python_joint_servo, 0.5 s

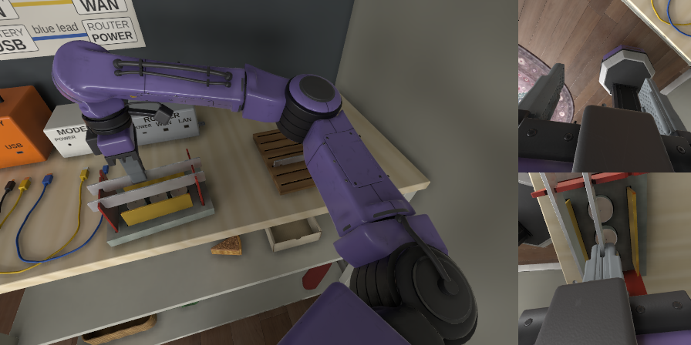R joints 106 28 90 82 -33 -124 29, 539 -104 117, 0 0 -100, 94 -34 0, 4. L joints 157 32 33 76 2 -120 60, 511 297 264, 0 0 -100, 0 -100 0, 94. Torso joints 628. Base. Head -42 46. Camera 110 -54 486, 52 -47 -72, -67 -74 0
right.servo_j([1.859, 0.495, 1.579, 1.439, -0.579, -2.171, 0.499])
right.gripper.move(0.004)
left.servo_j([2.738, 0.554, 0.571, 1.324, 0.039, -2.093, 1.039])
left.gripper.move(0.094)
torso.move(0.628)
base.move(0.000, 0.000, 0.000)
head.move(-0.733, 0.802)

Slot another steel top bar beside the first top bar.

right.servo_j([1.840, 0.498, 1.574, 1.448, -0.606, -2.146, 0.487])
right.gripper.move(0.000)
left.servo_j([2.737, 0.553, 0.571, 1.323, 0.039, -2.092, 1.038])
head.move(-0.732, 0.802)
